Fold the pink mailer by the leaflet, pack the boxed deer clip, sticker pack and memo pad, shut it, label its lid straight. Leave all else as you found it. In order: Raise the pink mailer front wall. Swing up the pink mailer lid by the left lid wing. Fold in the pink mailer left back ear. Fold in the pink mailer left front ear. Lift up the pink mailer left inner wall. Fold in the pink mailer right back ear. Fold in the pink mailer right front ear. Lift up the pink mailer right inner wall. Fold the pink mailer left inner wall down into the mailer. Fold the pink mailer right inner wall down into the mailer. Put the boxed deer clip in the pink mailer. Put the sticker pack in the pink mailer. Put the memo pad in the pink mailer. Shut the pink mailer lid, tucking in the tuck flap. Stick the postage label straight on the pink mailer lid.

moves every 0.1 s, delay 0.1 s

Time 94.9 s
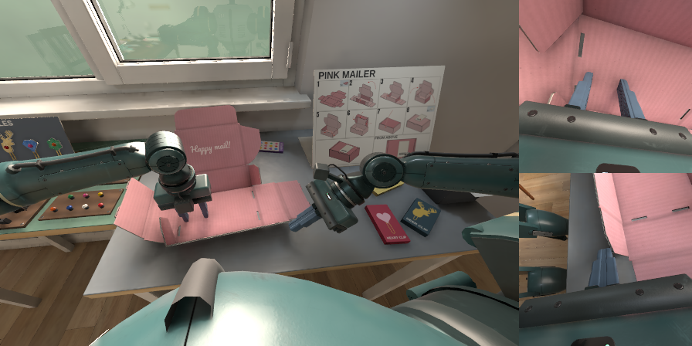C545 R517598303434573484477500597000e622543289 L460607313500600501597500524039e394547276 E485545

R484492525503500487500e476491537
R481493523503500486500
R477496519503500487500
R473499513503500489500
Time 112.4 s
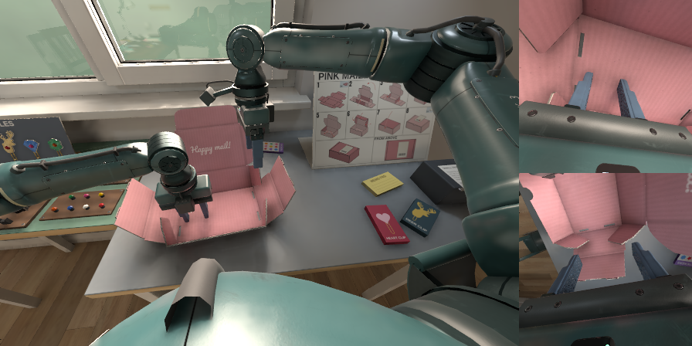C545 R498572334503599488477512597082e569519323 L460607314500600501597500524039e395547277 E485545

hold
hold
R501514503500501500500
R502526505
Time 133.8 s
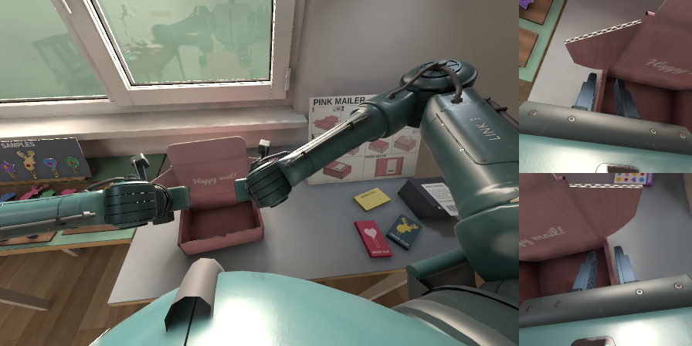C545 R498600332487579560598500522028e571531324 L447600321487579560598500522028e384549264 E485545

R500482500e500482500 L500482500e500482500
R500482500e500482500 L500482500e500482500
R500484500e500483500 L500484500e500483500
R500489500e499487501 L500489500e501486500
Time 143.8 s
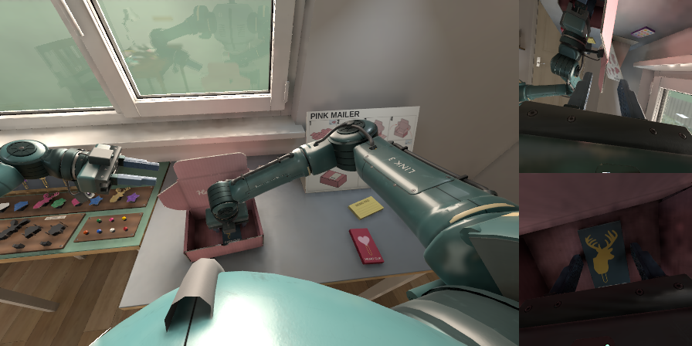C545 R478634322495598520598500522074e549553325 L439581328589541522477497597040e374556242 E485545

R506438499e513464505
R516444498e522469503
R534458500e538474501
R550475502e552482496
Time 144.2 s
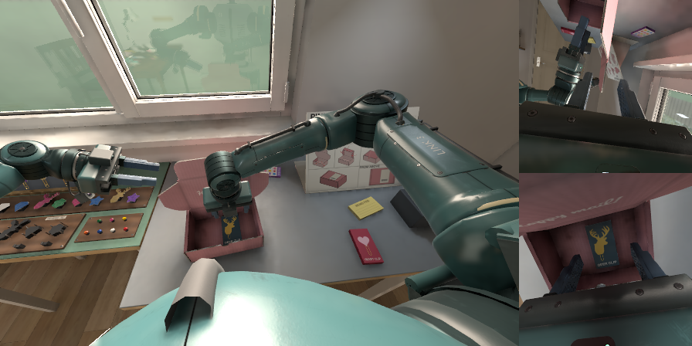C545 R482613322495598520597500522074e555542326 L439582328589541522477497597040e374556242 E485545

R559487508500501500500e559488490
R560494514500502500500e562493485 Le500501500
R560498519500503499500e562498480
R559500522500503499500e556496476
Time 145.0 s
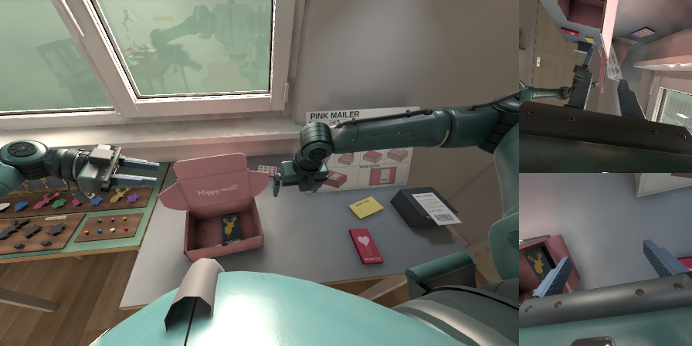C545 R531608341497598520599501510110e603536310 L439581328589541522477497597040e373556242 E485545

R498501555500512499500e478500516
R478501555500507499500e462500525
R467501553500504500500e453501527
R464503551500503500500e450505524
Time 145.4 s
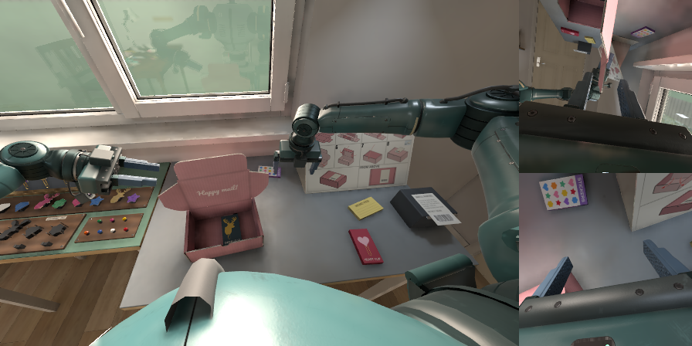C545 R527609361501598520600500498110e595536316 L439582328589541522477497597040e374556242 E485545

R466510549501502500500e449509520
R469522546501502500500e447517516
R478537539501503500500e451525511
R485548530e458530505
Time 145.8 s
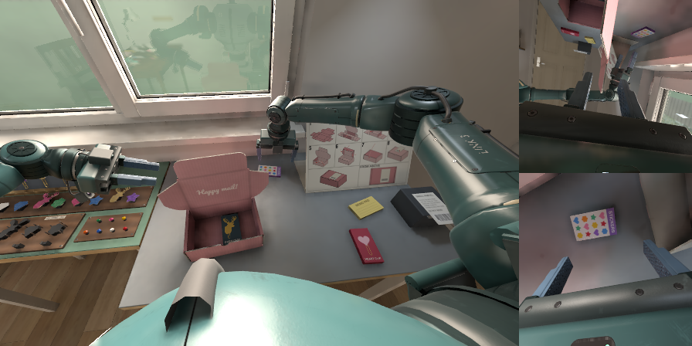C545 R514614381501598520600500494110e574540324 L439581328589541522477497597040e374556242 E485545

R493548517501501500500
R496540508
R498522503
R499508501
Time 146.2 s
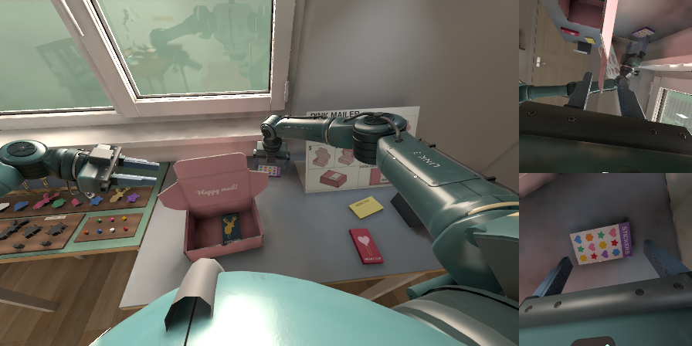C545 R512632388502598520600500492110e560552325 L439581328589541522477497597040e374556242 E485545

hold
hold
R499502502500501500500
R498504504500502500500
R498505504
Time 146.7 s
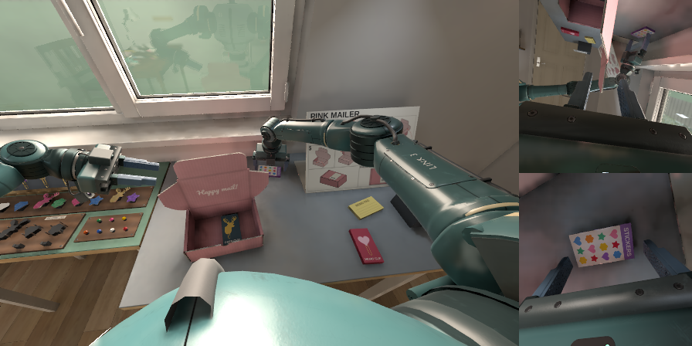C545 R512633389502598521600500491110e557554325 L439581328589541522477497597040e374556242 E485545

R498505503500501500500
R499506502
R500508501
R500510501
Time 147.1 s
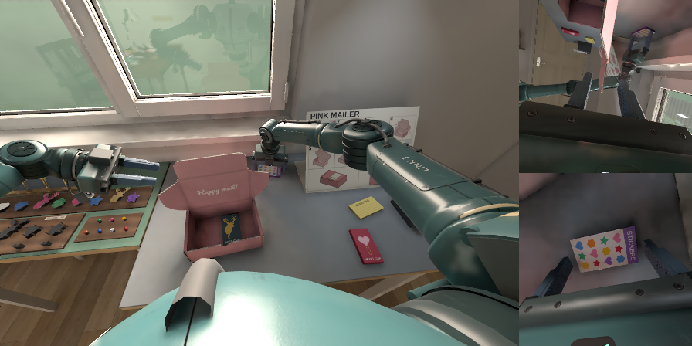C545 R511636390502598520600500490110e555555324 L439581328589541522477497597040e374556242 E485545

R500510500
R500506500
hold
R500500500
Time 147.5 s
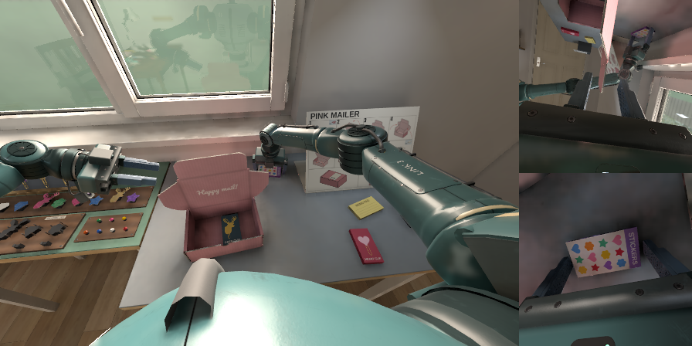C545 R511639390502598521600500490110e554558324 L439581328589541522477497597040e374556242 E485545

R500500500500500500497
hold
R500500500500500500497
hold
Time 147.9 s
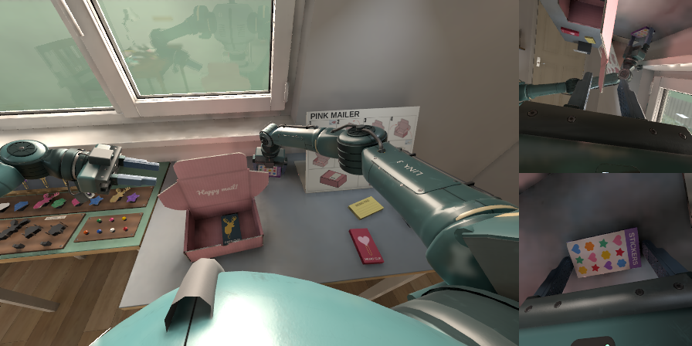C545 R511639390502598521600500490104e554558324 L439581328589541522477497597040e374556242 E485545

R500500500500500500497
hold
R500500500500500500497
hold
R500500500500500500497
hold
R500500500500500500497
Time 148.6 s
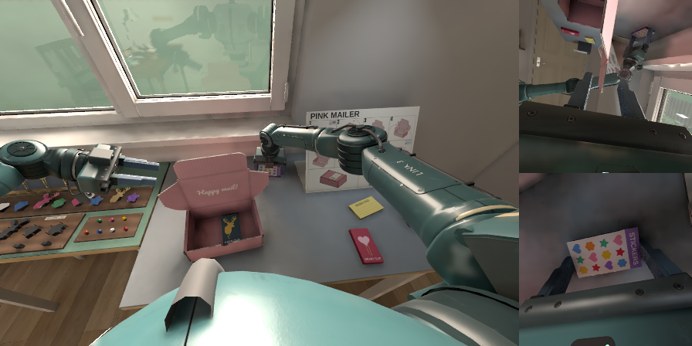C545 R511639390502598521600500490099e554558324 L439581328589541522477497597040e374556242 E485545

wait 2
R500474497
R500449492e527466505
R504438485500498500500e536459503
R509445475499497500500e538463500
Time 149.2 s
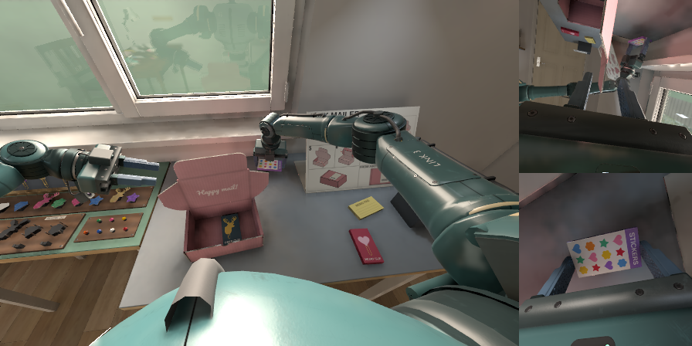C545 R511626388502598521600500491099e559551325 L439581328589541522477497597040e374556242 E485545

R517456466500496500500
R524468457500496500500
R531482451499497500500
R534493448499498500500e551492479
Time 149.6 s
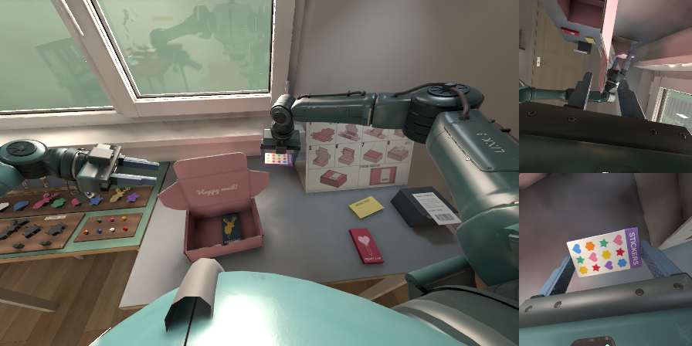C545 R519609372501598521600500496099e579538323 L439581328589541522477497597040e374556242 E485545

R534499447499497500500e547492476
R530499446500496500500
R515500444500490500500
R496500444499485500500
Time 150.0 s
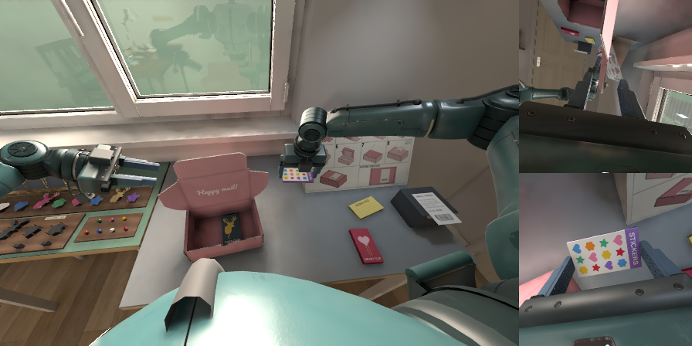C545 R533608350499598521600500502099e599535313 L439581328589541522477497597040e374556242 E485545

R472501454499487500500
R453500465499492500500
R443500473499495499500e451499530
R440501476500496500500e441497529
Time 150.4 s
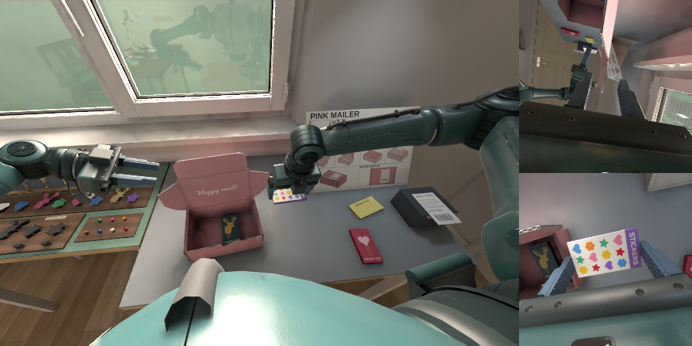C545 R519608332496598520598500518099e597536314 L439581328589541522477497597040e374556242 E485545

R440501478500497500500
R440502479
R441508483499498500500
R443513489e441510507
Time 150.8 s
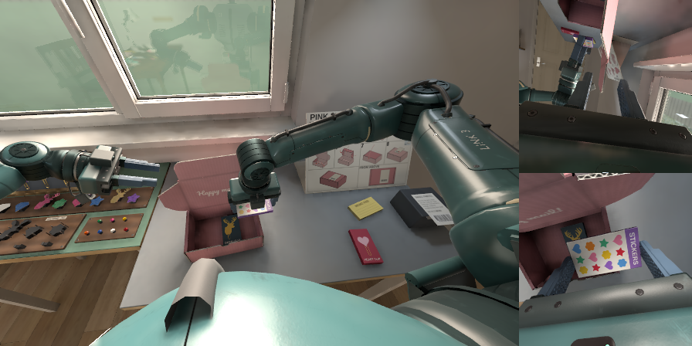C545 R494609322496598520598499521099e572537325 L439582328589541522477497597040e374556242 E485545

R458521494
R474525498
R489517500
R497506500
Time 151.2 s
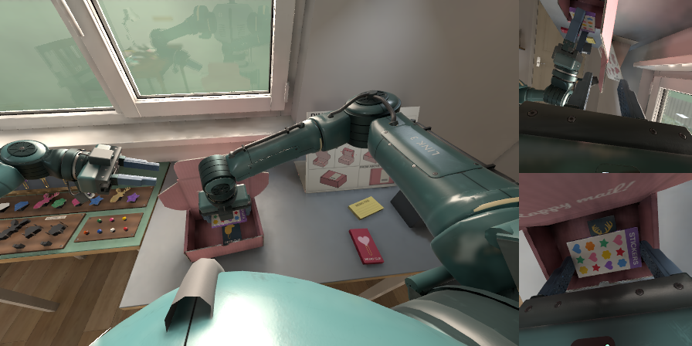C545 R478617320496598520597499523099e552542326 L439582328589541522477497597040e374556242 E485545

hold
hold
R501514501
R501527501
R501534500
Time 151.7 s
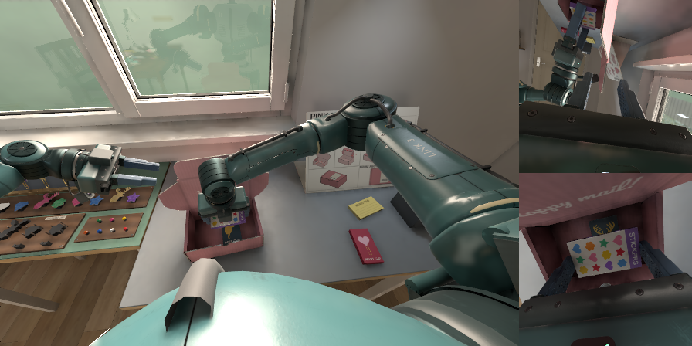C545 R478622320496598520597500523099e551547326 L439581328589541522477497597040e374556242 E485545

R500531500e496515498
R500525499
R499516500501500500511
R500507500
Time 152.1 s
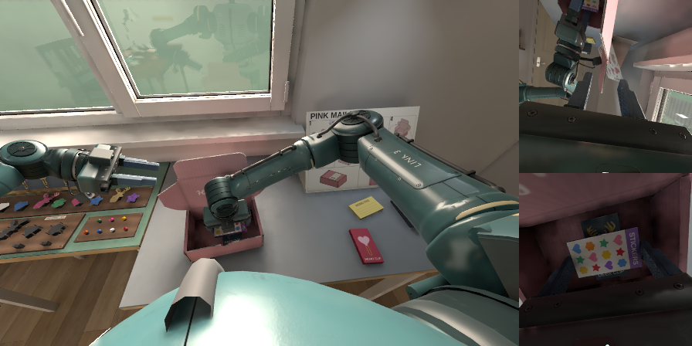C545 R478633320496598520597500523099e549551325 L439581328589541522477497597040e374556242 E485545

R500502500
hold
hold
hold
R500483500
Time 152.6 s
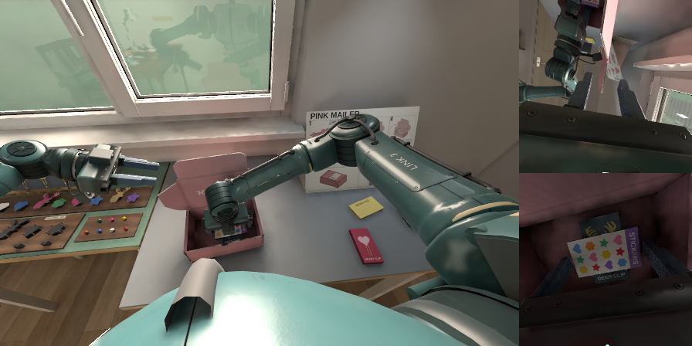C545 R478635320496598520597500523110e549552325 L439581328589541522477497597040e374556242 E485545

R502465500
R513452501e519471504
R527453501499500500497e532469503
R547467504e550474500
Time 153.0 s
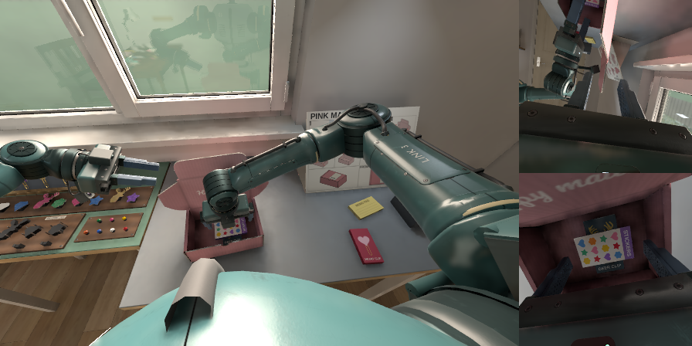C545 R480623320496598520597500523110e553546326 L439582328589541522477497597040e374556242 E485545

R562485506500500500497
R569494509500504500497
R571497510500509500497
R571498512500517499497e564496472
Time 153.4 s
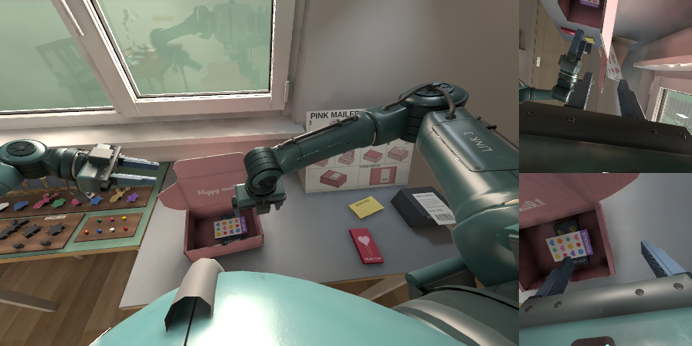C545 R504613323495598520598501521104e578538323 L439581328589541522477497597040e374556242 E485545

R571499514500525499497e560496467
R571500515500530499497e555498463
R571501515500532499497e549502460
R570502515500533500497e541503459
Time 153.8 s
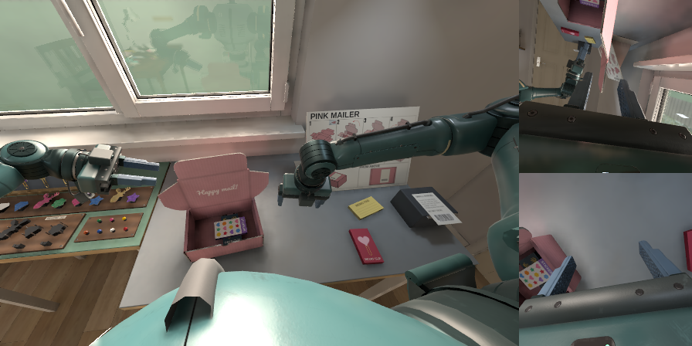C545 R534612329502598521599500488098e604537309 L439581328589541522477497597040e374556242 E485545

R570505516500533500497e536503458
R570509515500532499497e528504462
R568513515500532499497e522505467
R568515514500532500497e517504472
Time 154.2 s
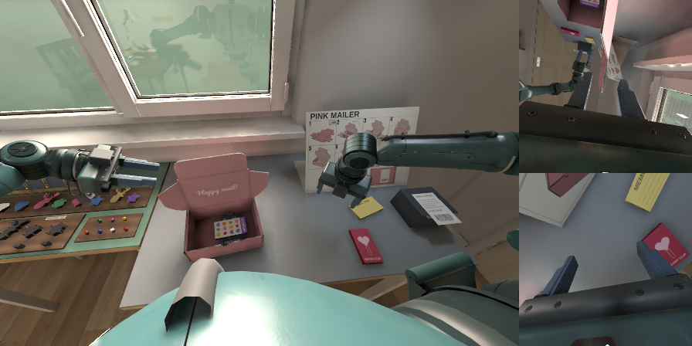C545 R563614336511598517583500444092e620538292 L439582328589541522477497597040e374556242 E485545

R566515513500531500497
R556512512500526499497
R544510509500520499497
R524505505500511500497
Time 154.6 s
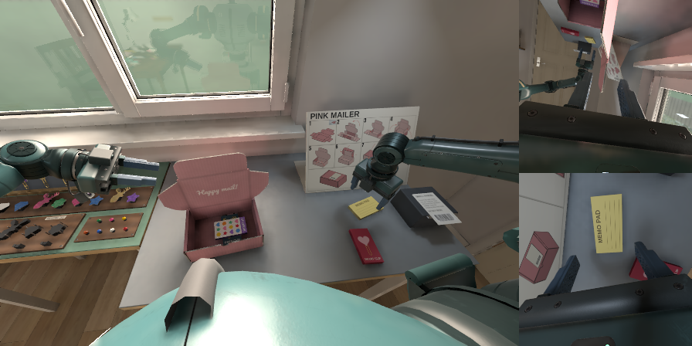C545 R590620342518598510550500414086e626540282 L439581328589541522477497597040e374556242 E485545

R508501502500504500497
R500499501500501500497
R499500500500500500497
R499502500
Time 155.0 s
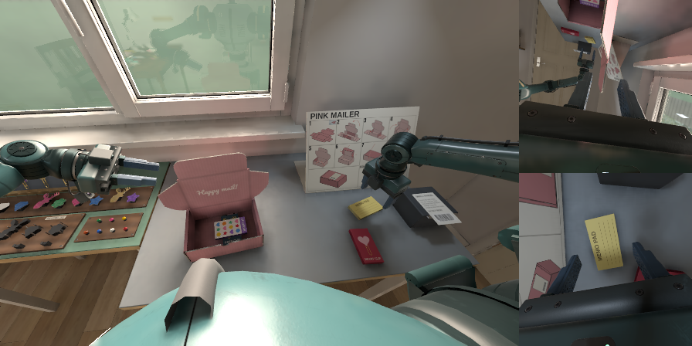C545 R596622343519598508541500409080e627540281 L439581328589541522477497597040e374556242 E485545

R499514500
R499527501
R500534501
R500533501
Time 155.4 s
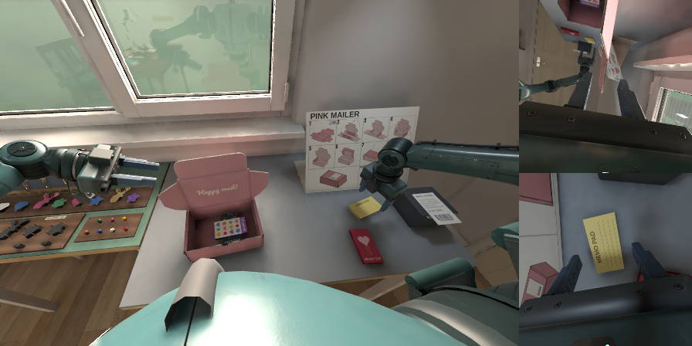C545 R596627343518598508541500409078e625541283 L439581328589541522477497597040e374556242 E485545

R500524500500501500503
R500514500
R499506500
R500502500
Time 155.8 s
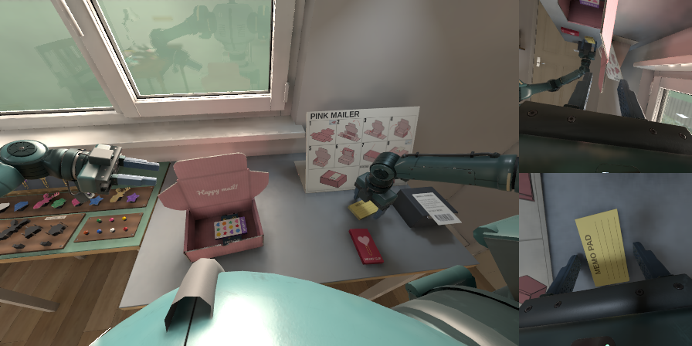C545 R596638343519598508540499408081e623543288 L439581328589541522477497597040e374556242 E485545

hold
R500500500501500500497
hold
R500500500500500500497
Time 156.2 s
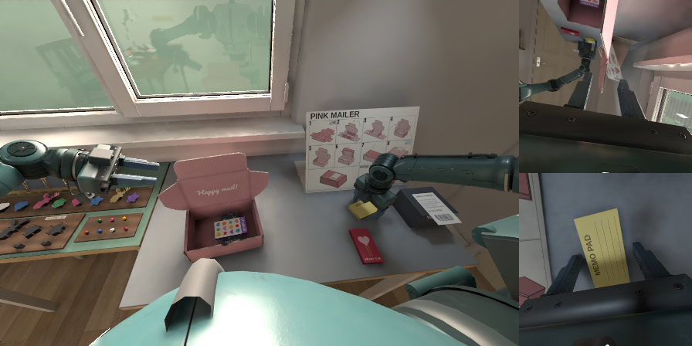C545 R596638343519598508540500408078e623543288 L439581328589541522477497597040e374556242 E485545

hold
R500500500500500500497
hold
R500500500500500500497
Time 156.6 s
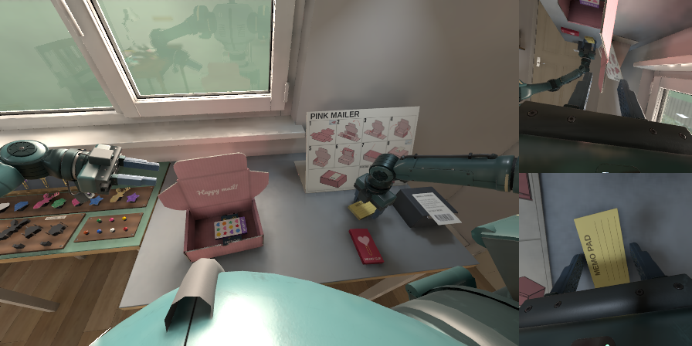C545 R596638343519598508540500408072e623543288 L439581328589541522477497597040e374556242 E485545

hold
R500500500500500500497
hold
R500500500500500500497
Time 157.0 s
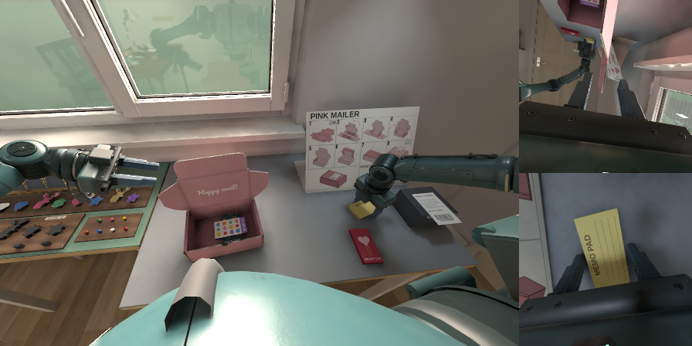C545 R596638343519598508540500408066e623543288 L439581328589541522477497597040e374556242 E485545

hold
R500500500500500500497
hold
R500500500500500500497
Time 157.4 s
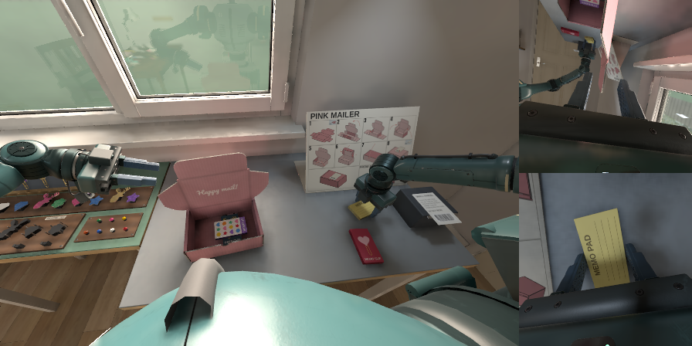C545 R596638343519598508540500408060e623543288 L439581328589541522477497597040e374556242 E485545

hold
R500500500500500500497
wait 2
R490478498500494500500
R477457496500488500500
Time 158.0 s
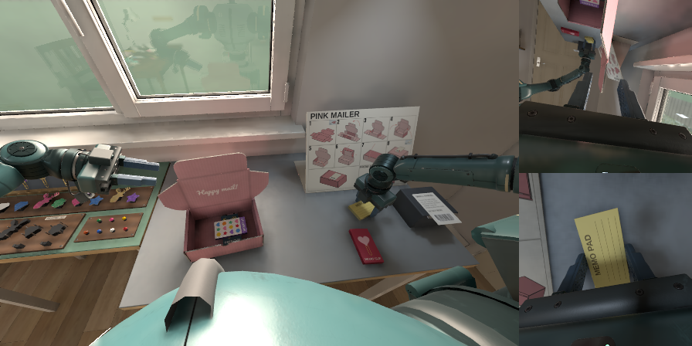C545 R596638343519598508540500408058e623543288 L439581328589541522477497597040e374556242 E485545

R460455493500481500500
R448467490499475499500e497492509
R442473489500471499500e492492517
R441474489500470500500
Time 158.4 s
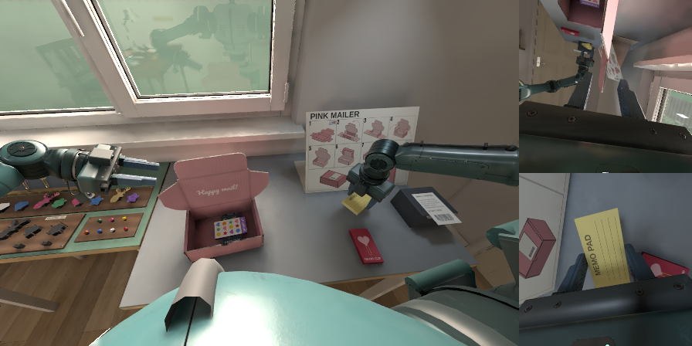C545 R581622340516598513562500422058e624541286 L439581328589541522477497597040e374556242 E485545

R440478488499470500500
R438482488500469500500
R437489488500469501500e473494533
R436494487500468501500e467493536
